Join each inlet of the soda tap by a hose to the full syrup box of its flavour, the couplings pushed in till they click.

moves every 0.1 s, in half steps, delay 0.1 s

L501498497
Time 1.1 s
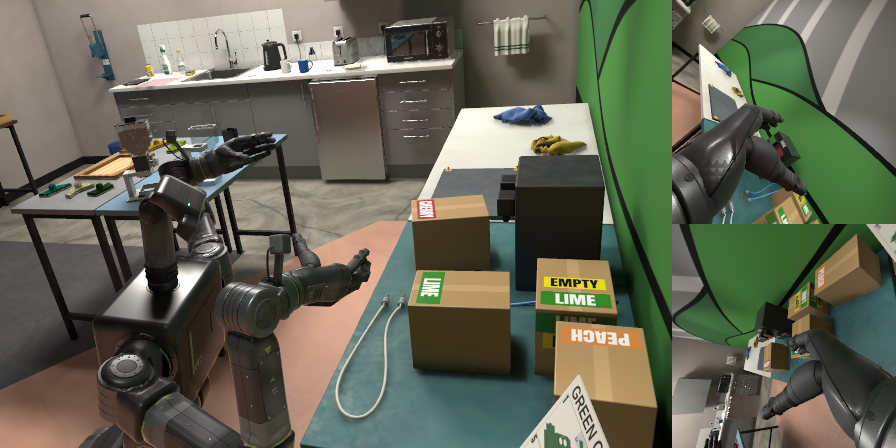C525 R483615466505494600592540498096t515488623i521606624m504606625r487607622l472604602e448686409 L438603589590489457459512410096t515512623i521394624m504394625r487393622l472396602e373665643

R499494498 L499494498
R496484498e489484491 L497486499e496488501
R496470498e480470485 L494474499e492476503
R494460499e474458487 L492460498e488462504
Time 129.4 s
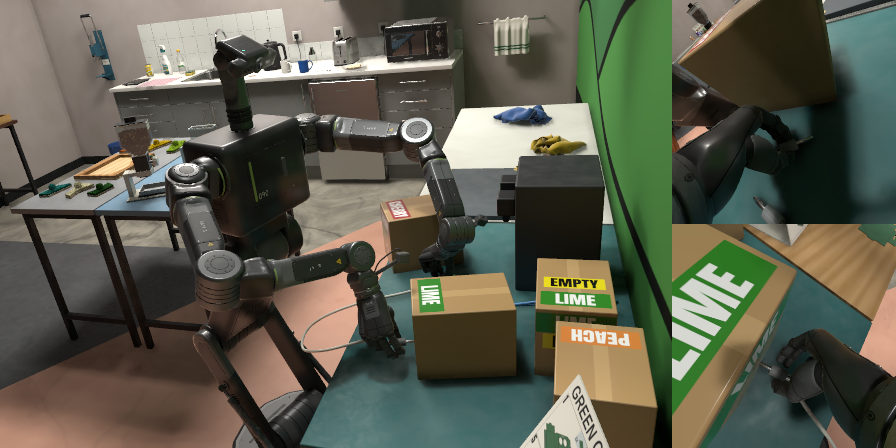C525 R508706518532591526495529404025t515526625i523566626m507567626r490540566l479539559e422643500 L547714598510599507555501416012t515467624i524440624m507440624r490457556l478458551e540625633

hold
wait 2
Rt500505500i501496500m500496500
Rt500506500i501494500m500494500
Rt500501500i500494500
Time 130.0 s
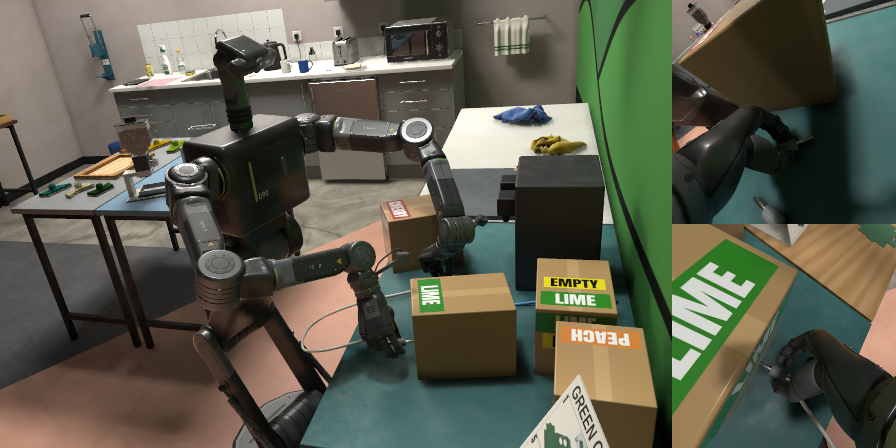C525 R508706518531591526495529404022t515528625i524565626m507565626r490540566l479539559e422643500 L547714598510599507555501416012t516467624i524440624m507440624r490457556l478458551e540625633

Ri500494500m500494500
Ri500494500m500494500
Ri500494500m500494500
Ri500498499m500494499
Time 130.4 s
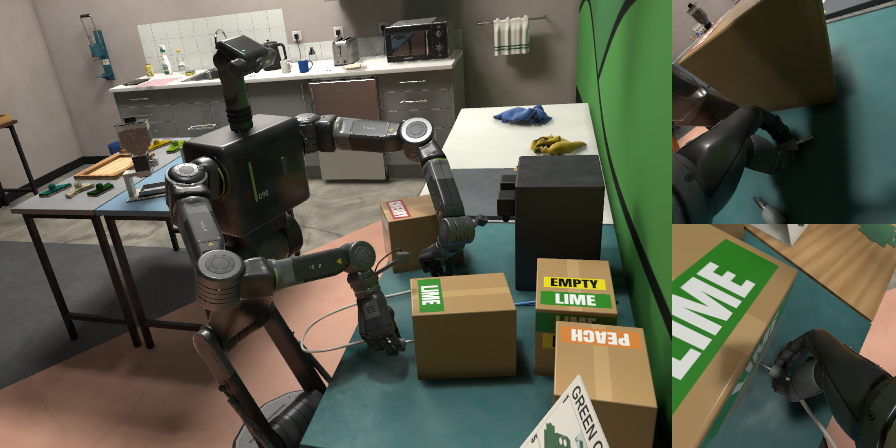C525 R508706518531591526495529404015t515527625i524558626m507557626r490540566l479539559e422643500 L547714598510599507555501416012t516467624i524440624m507440624r490457556l478458551e540625633

Rm500494499
Rt501514497i499494498m499496498r500500499l500500499
Rt502523493i498490497m499494496r500500497l501500497
Rt503529490i497487495m499491494
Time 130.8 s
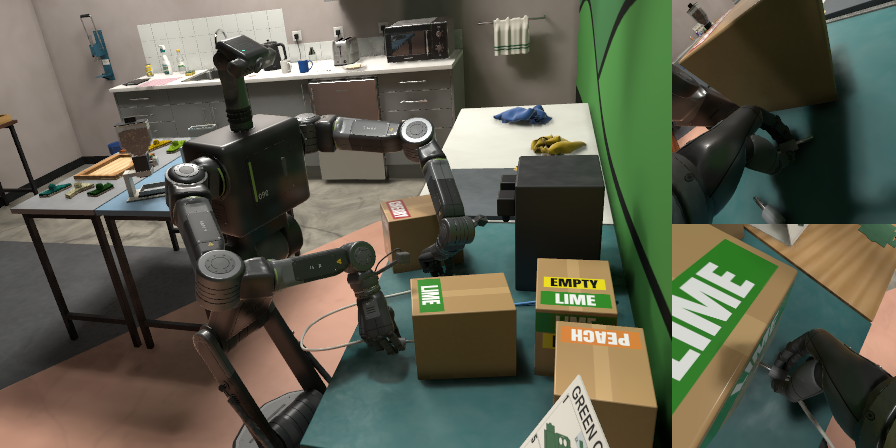C525 R508706518531591526495529404012t515528625i524556626m506555625r490540564l479539558e422643500 L547714598510599507555501416012t516467624i524440624m507440624r490457556l478458551e540625633

Ri497486495m499489494r500500497l501501497 Lt504477491i498510497m499510496
Rr500500497l501500497
R499496503501500504500l500500498
R499492503502500511500r499500497l500500498
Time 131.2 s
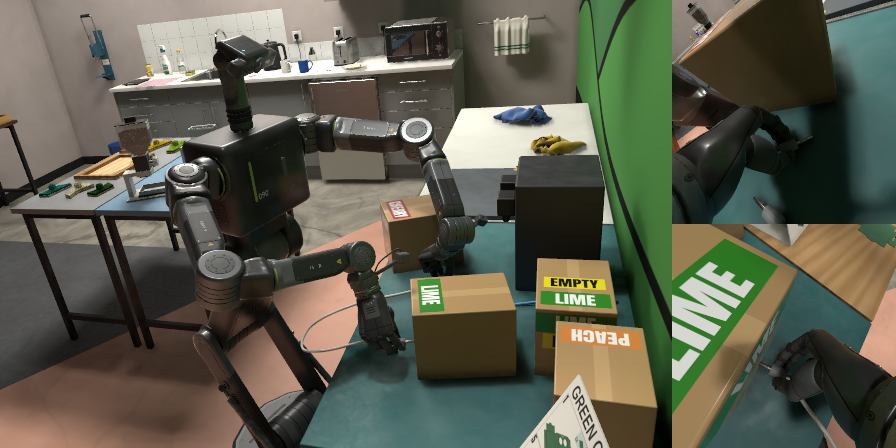C525 R508707518531591526495529404011t515529624i525556626m506555625r491540561l479539555e422643500 L546714598510599507555501416012t516466624i524439625m506440625r490457556l478458551e540625633

R501490502503500515500
R501490502501500516500t502525491i495485494r500501497l500501498
hold
R499494503
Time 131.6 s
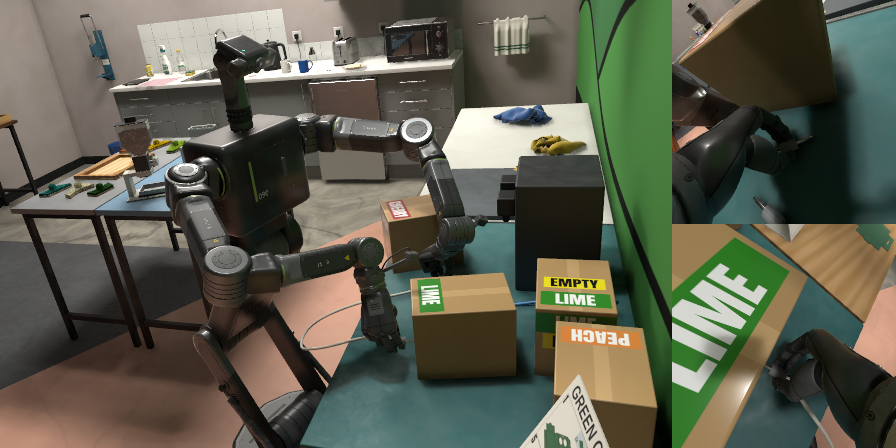C525 R508705518522594528492530405011t515530624i524556626m506555625r490541558l479540553e426642501 L547714598510599507555501416012t516466624i524439625m506440625r490457556l478458551e540625633

Rr499501499l500501499
hold
hold
Rr500501499l500501499
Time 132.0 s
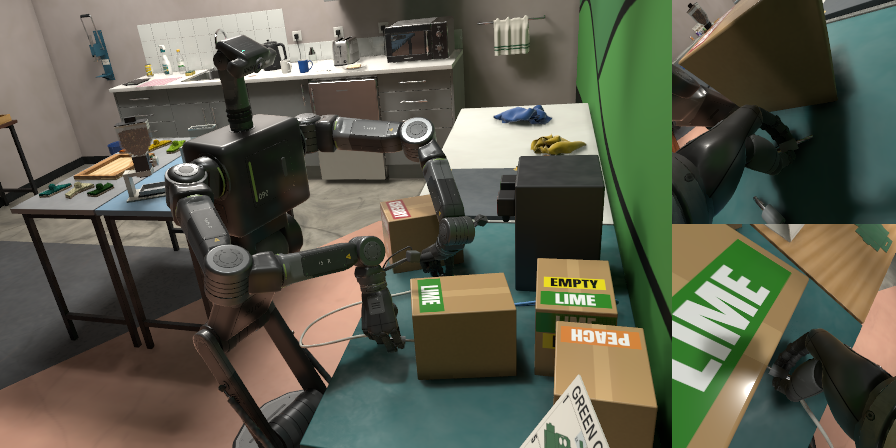C525 R508705518522594527492530405011t515530624i523556626m506555625r490542557l478541552e427641501 L547714598510599507555501416012t516466624i524439625m506440625r490457556l478458551e540625633

hold
hold
Lt502478492
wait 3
R497498499501496502500
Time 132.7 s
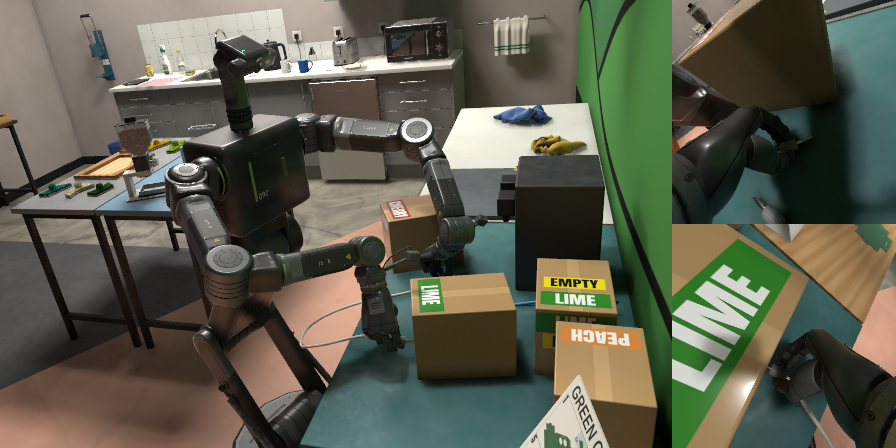C525 R508705518522594527492530405011t515530624i523556626m506555625r490543556l478542551e427641501 L547714598510599507555501416012t516466624i524439625m506440625r490457556l478458551e540625633

R499500498501494502500
R498502497500494500500
R498502497499494498500
hold
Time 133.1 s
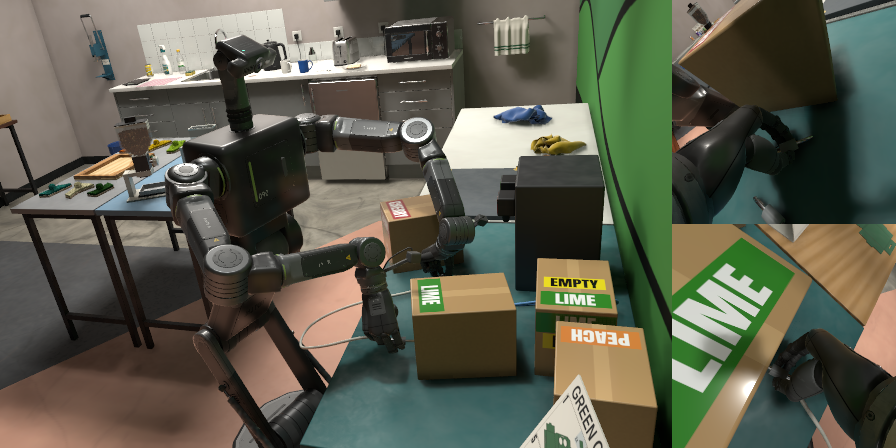C525 R508705518520594528494530405011t514530624i523556626m506555625r490543556l478542551e426641501 L547714598510599507555501416012t516466624i524439625m506440625r490457556l478458551e540625633

hold
hold
hold
Rt503530488i497483492m499486492
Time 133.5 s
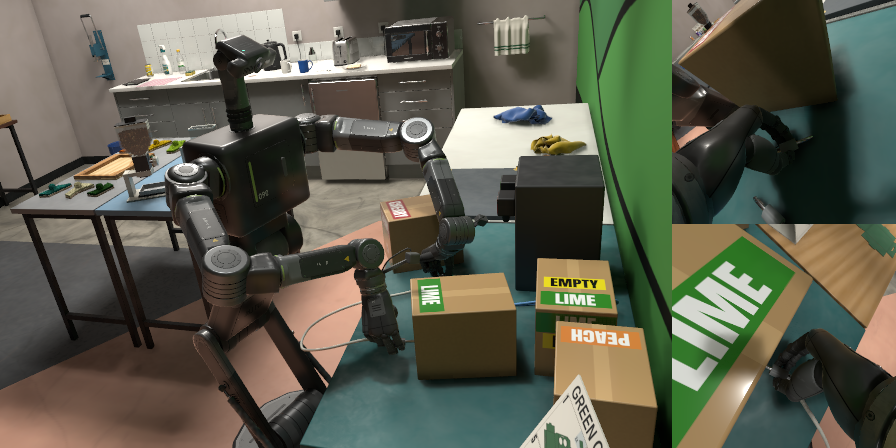C525 R508706517520594528496530405011t514530624i523556626m506555625r490543556l478542551e426641501 L547714598510599507555501416012t516466624i524439625m506440625r490457556l478458551e540625633

R506500501t504536484i496480490m499483490
R513500501t505537483i496479490
R517498503t505538483i495481491m498483490
R518494505500500500500i493482492
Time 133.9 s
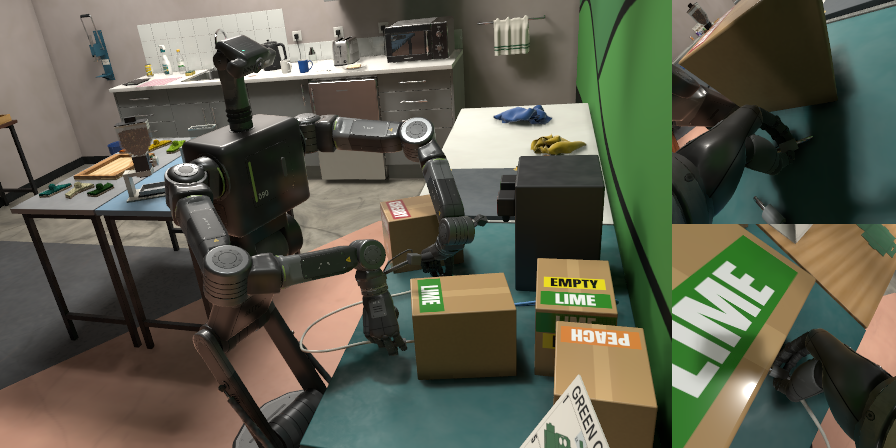C525 R509706517520594528495530405010t513529624i527554625m504554625r490543556l478542551e427642502 L546714598510599507555501416012t516466624i524439625m506440625r490457556l478458551e540625633

Rt508538482
hold
R509494506i497480491
R507494503
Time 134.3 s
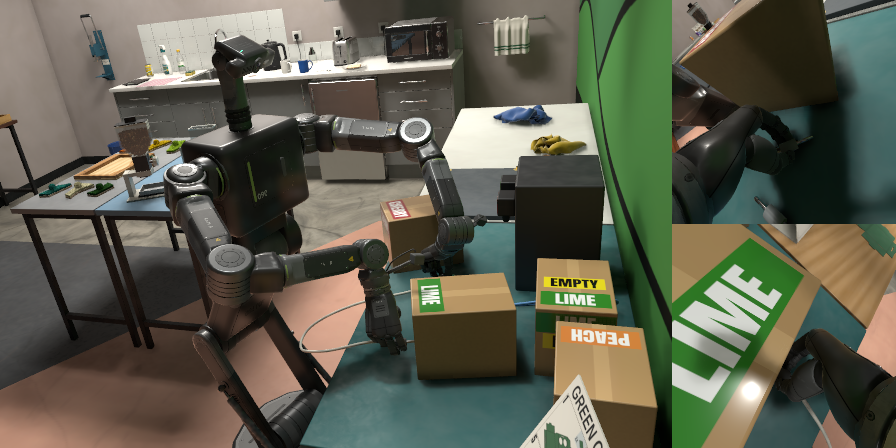C525 R510706517519594528495530405009t511530624i521555626m505555625r490542556l478542551e428642502 L546714598510599507555501416012t516466624i524439625m506440625r490457556l478458551e539625633

hold
hold
hold
hold
